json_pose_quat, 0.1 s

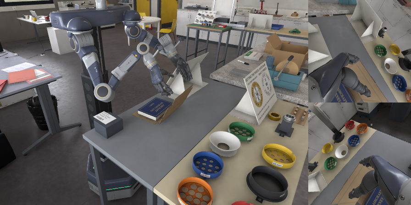R 526 -16 264, 50 61 -61, 39 -79 -47, 96, tips 15 -10 123, 21 102 125, 2 105 125, -12 106 122, -28 104 103. L 527 136 264, 50 -61 -61, -39 -79 47, 96, tips 15 12 123, 21 -106 124, 2 -106 126, -13 -107 122, -28 -103 103. Base. Camera 1012 -898 730, -48 72 -50, 83 56 1
{"right": {"position": [0.526, -0.016, 0.264], "rotation": [0.304, -0.891, -0.108, -0.319], "gripper": 0.096, "thumb": [0.015, -0.010, 0.123], "index": [0.021, 0.102, 0.125], "middle": [0.002, 0.105, 0.125], "ring": [-0.012, 0.106, 0.122], "little": [-0.028, 0.104, 0.103]}, "left": {"position": [0.527, 0.136, 0.264], "rotation": [0.302, 0.892, -0.108, 0.319], "gripper": 0.096, "thumb": [0.015, 0.012, 0.123], "index": [0.021, -0.106, 0.124], "middle": [0.002, -0.106, 0.126], "ring": [-0.013, -0.107, 0.122], "little": [-0.028, -0.103, 0.103]}, "base": [0.000, 0.000, 0.000]}

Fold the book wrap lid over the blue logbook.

{"right": {"position": [0.560, -0.026, 0.259], "rotation": [0.304, -0.909, -0.093, -0.269], "gripper": 0.089, "thumb": [0.015, -0.006, 0.124], "index": [0.021, 0.099, 0.126], "middle": [0.004, 0.100, 0.125], "ring": [-0.012, 0.102, 0.122], "little": [-0.028, 0.101, 0.104]}, "left": {"position": [0.561, 0.140, 0.259], "rotation": [0.269, 0.920, -0.082, 0.271], "index": [0.021, -0.105, 0.124], "middle": [0.004, -0.107, 0.126], "little": [-0.028, -0.104, 0.102]}}
